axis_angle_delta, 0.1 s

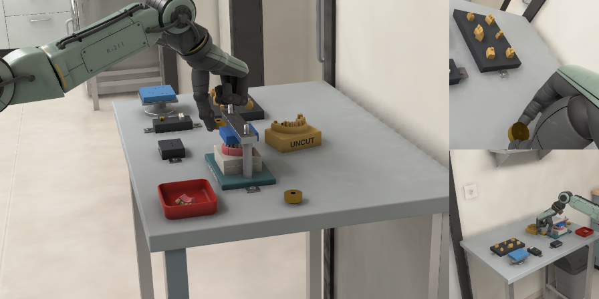R 764 162 58, 0 0 -100, 91 42 0, 10, tips 19 34 149, 21 76 150, 9 52 80, -13 49 71. Camera 297 -1141 495, 32 88 -34, 93 -36 -4

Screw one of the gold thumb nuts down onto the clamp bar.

position: -0.1 -0.9 4.7; rotation: -0.02 0.08 1.00 6.0; gripper: 0.0; thumb: 0.1 0.8 -0.2; index: 0.1 -0.9 -0.2; middle: 0.0 0.1 -0.3; ring: 0.0 0.1 -0.3
